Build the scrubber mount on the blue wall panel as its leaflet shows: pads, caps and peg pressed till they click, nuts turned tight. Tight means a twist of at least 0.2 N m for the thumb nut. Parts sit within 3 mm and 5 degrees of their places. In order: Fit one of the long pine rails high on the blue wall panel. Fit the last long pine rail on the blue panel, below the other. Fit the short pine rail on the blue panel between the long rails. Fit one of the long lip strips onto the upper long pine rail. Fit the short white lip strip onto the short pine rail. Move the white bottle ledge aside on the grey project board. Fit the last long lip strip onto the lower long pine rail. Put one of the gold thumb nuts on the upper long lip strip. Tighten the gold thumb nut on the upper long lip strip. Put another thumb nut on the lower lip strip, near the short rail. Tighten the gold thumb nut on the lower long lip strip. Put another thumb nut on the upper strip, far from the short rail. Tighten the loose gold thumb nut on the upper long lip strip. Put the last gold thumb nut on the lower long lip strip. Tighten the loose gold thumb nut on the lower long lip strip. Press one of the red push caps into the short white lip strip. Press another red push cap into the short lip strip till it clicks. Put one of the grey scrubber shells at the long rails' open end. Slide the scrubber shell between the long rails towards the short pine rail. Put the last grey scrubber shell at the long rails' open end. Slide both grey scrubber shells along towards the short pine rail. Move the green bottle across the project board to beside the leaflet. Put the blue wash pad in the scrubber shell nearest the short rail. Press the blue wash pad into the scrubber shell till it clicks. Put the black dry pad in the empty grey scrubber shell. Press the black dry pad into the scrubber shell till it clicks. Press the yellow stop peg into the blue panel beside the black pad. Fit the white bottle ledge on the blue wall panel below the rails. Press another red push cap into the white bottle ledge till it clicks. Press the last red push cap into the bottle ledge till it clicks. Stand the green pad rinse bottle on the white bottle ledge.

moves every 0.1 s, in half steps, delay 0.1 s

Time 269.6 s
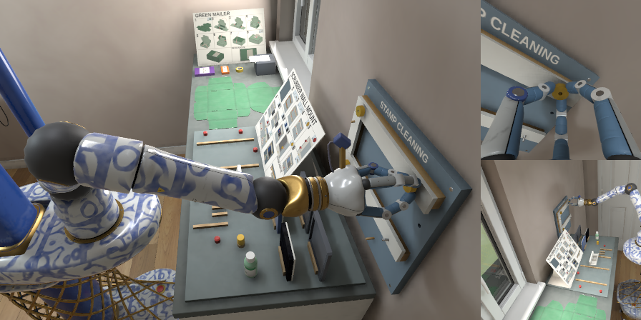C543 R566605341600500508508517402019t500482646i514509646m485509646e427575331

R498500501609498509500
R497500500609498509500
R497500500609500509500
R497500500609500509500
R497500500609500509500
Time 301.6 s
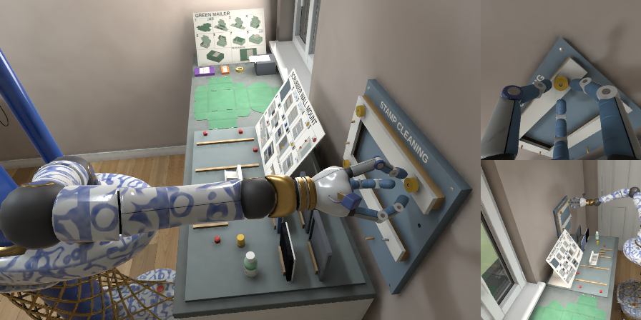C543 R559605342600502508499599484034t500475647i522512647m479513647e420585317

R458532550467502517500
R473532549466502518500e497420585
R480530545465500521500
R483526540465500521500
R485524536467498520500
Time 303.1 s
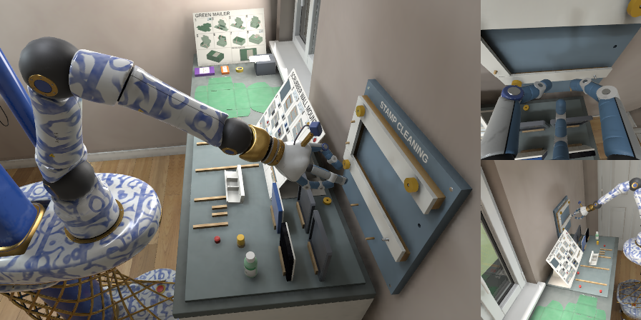C543 R544626369587549499475541412034t500475647i522512647m479512647e419554367

R498518520470482517500
R497516518471480516500
R498516517473478517500
R499518514474476516500
R500518516476476515500
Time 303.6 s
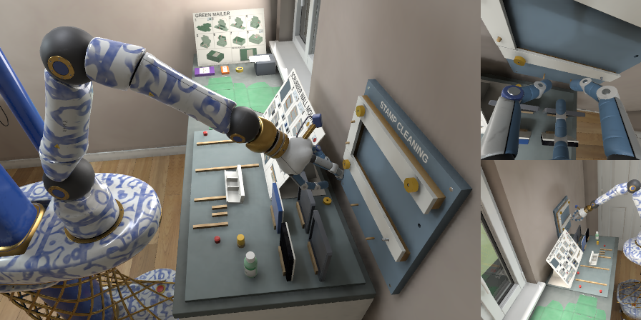C543 R544632375578563500491511401034t500475647i522512647m479512647e423554378

R500514516477474516500
R501516517477472516500
R501516514479472515500
R500514513480470514500
R500514513483470514500
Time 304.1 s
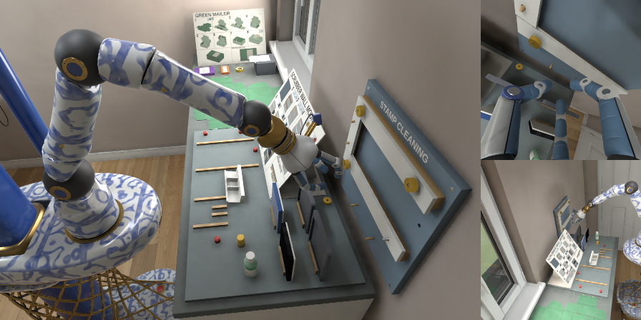C543 R543636380568574504516491402034t500475647i522512647m479512647e427557379

R501516514485468513500
R503516513485468513500
R503516510486466511500
R502516512488466510500
R503516510489466512500
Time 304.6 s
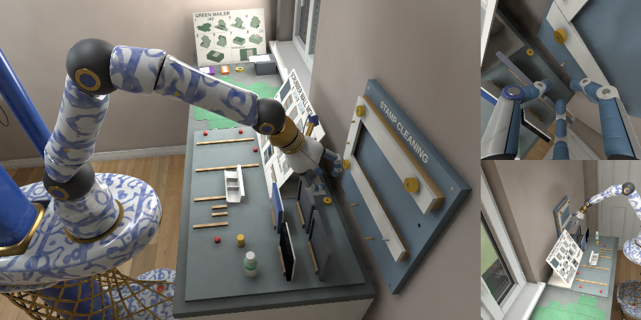C543 R544640383558581511543481412034t500475647i522512647m479512647e431559376

R503516510490464510500
R503518510492464509500
R504518507492464509500
R504518507495464509500
R506518508496462508500
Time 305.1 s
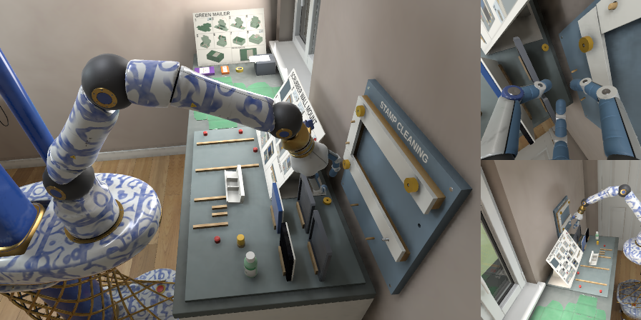C543 R544645386545587520570479432034t500475647i522512647m479512647e438565371

R506518508498462507500
R508520506498462507500
R507522505498464507500
R508522504499468506500
R507522502501476504500
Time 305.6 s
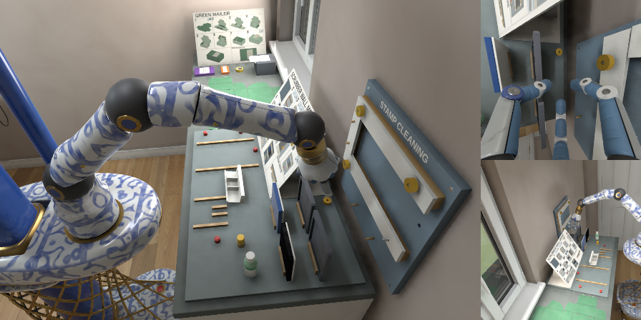C543 R545651388530590530590483461034t500475647i522512647m479512647e447574366

R507520499501484502500
R504514499501492502500
hold
hold
hold
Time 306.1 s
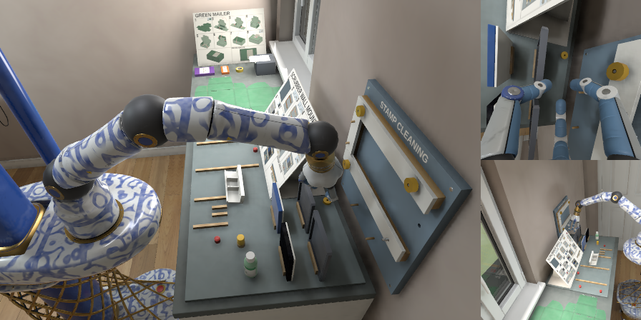C543 R546655389523591534595486473034t500475647i522512647m479512647e452580364

hold
hold
R501498502
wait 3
R504506502501506502500
R508514504502514506500
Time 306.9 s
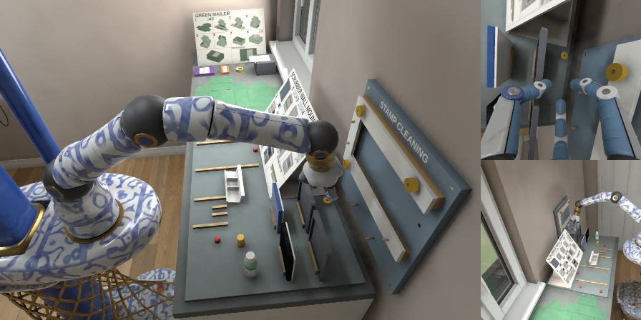C543 R546655389523591534595486473034t500475647i522512647m479512647e452580364

R512522505503524510500
R516526507505530512500
R516532510504534515500
R517536512504534515500
R517540512501532514500
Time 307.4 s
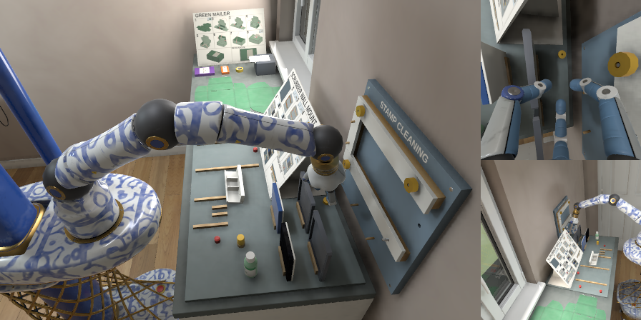C543 R550662391521592532586497450034t500475647i522512647m479512647e457587368

R517542514500528513500
R514542517499524511500
R511542517499518508500
R508540516497510505500
R507540518494504502500
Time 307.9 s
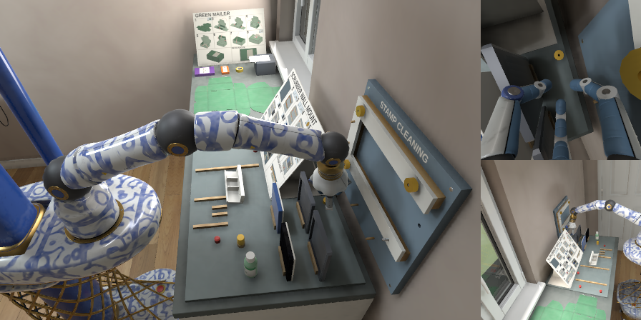C543 R554673394518594528573506432034t500475647i522512647m479512647e463597374

R507538521493498501500
R508532522490492498500
R506532523488484495500
R507532528487474490500
R509532529485470489500
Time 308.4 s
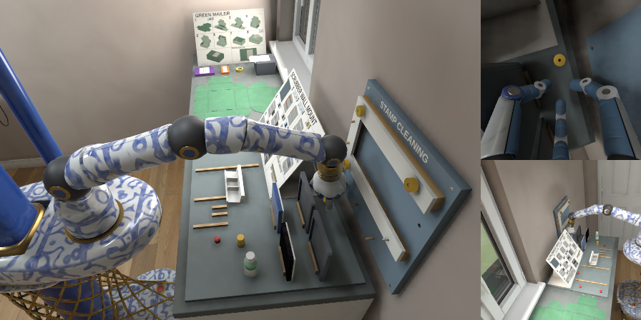C543 R555682399517596522577501436034t500475647i522512647m479512647e465602379

R507528531484470490500
R507524528483470488500
R508520525484468487500
R506516523485468489500
R506514523485470491500
